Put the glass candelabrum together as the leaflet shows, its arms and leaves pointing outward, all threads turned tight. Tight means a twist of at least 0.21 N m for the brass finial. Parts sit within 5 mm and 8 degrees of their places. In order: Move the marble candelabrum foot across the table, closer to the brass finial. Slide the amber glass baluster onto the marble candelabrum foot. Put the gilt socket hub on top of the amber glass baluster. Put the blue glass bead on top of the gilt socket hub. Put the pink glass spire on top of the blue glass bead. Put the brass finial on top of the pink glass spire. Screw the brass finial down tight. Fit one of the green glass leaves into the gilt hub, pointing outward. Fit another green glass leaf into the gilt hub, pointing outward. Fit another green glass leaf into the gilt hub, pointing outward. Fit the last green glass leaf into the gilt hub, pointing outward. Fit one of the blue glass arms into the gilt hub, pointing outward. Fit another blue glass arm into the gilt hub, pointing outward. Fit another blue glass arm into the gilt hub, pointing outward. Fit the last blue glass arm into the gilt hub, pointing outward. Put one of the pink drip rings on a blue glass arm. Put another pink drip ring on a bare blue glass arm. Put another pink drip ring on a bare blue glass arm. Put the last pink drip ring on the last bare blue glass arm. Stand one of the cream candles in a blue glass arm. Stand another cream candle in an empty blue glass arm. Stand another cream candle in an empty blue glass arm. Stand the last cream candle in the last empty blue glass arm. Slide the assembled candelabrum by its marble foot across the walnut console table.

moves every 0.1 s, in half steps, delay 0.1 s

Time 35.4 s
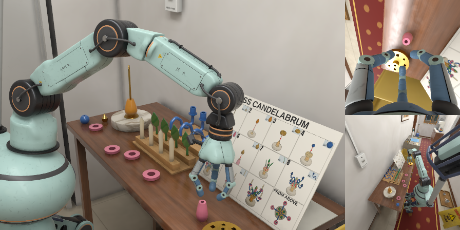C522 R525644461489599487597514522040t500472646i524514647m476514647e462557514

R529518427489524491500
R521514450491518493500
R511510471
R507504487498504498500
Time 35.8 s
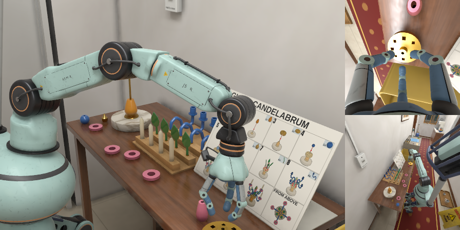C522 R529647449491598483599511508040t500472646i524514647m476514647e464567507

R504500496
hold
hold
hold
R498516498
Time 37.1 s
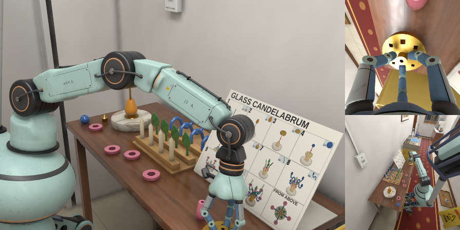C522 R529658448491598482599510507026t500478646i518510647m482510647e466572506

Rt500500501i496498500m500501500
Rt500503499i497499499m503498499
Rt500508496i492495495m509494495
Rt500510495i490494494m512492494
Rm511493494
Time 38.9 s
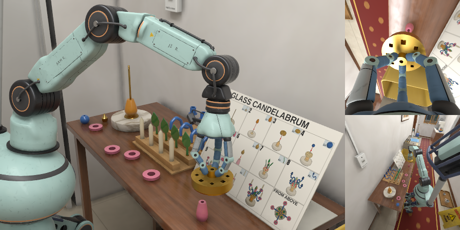C522 R522621468495598482597509520019t500481646i514508646m485509646e453541523

R480412562500490502500
R480412562500490502500
R480416564502488500500
R478420566502488500500
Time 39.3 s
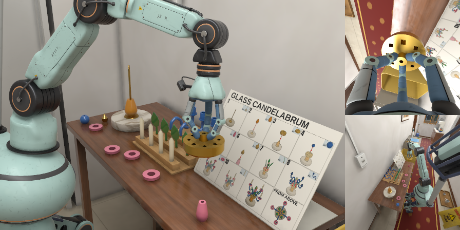C522 R518604480496598481596509527019t500481646i514508646m485509646e446532531

R475426573502488502500
R473436579502488502500
R472448587500488500500
R470460593500490502500
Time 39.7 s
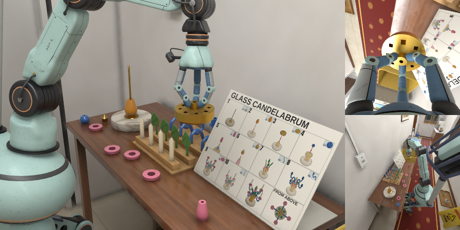C522 R511588499498598481592509537019t500481646i514508646m485509646e432522544

R469474599502490502500
R467486601502488500500t500513494i488490492m514490492
R465494602500488500500
R465498602500488502500
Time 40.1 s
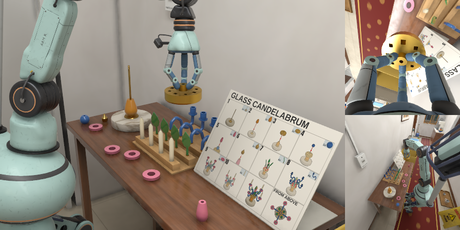C522 R504584521500598481589509545019t500481646i514508646m485509646e420516553

R467500601502490502500
R467498601502490500500
R467498601502488500500
R467498603502488502500
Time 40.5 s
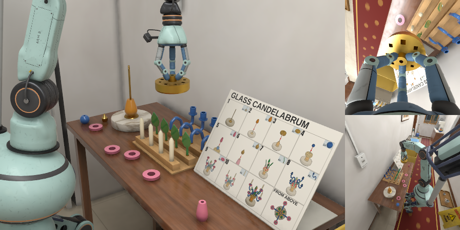C522 R496584543501598481585509552019t500481646i514508646m485508646e409514558

R467500601502490502500
R467500601500490502500
R467500603500488500500
R468500605502488500500
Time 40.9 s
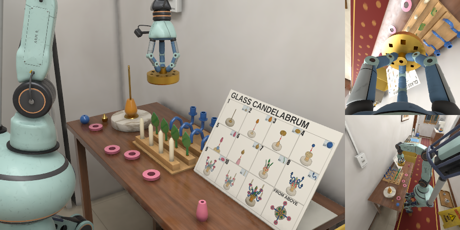C522 R489584565503598480580510559019t500481646i514508646m485508646e403513559

R467500603502490500500
R467500601502490502500
R467500601502488502500
R469500603500488500500
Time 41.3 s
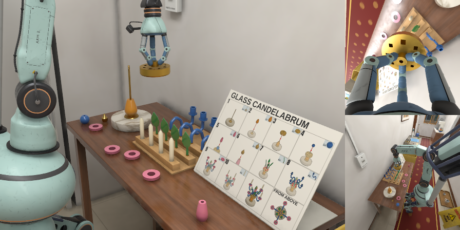C522 R482584585504598481576510565019t500481646i514508646m485508646e402512559

R469500603500490500500m513489492
R468500605502490502500
R467500603502488502500
R467500603500488500500
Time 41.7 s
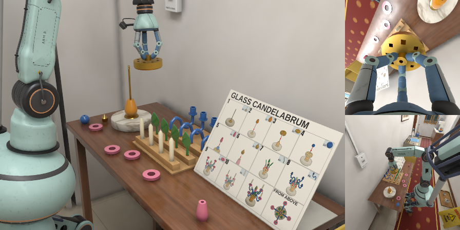C522 R473584610506598481569510572019t500481646i514508645m484508646e406514564

R469500601500490500500
R471500597502490502500
R477502576502492502500
R483502556500494500500
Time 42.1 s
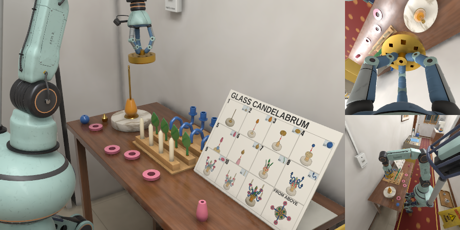C522 R467584630507598481564510576019t500481646i514508645m484508646e410517572

R491500531
R497500514
hold
hold
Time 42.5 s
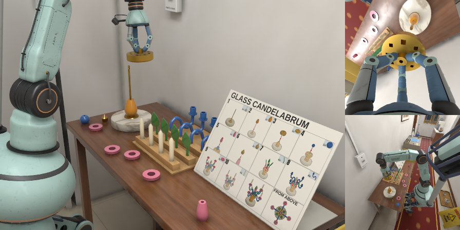C522 R466585634507598481563510577019t500481646i514508645m484508646e411518575

R500498500
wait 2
R481504508502500502500
R459510516i489490493
R448512521502500502500
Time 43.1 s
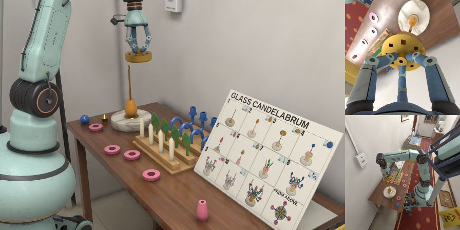C522 R461586636507598482563510577019t500481646i514508645m484508646e410518574

R450514521
R463518513502500502500
R481518508
R492514503
